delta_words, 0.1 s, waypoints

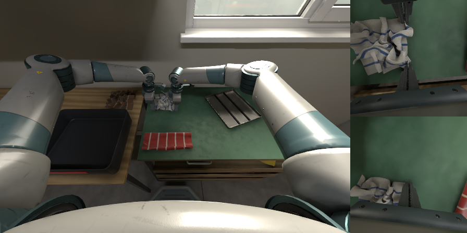R 7 603 533, -2 100 3, -1 3 -100, 3. L -149 602 539, -1 100 3, 3 3 -100, 2. Base. Head 0 52. Camera 618, 0 79 61, 100 0 0

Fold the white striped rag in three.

R right 9 up 17 near 8 tipnear 1 ccw 1 tipright 1 close 3 L left 3 up 16 near 11 cw 1 close 2 B500500500 E501500
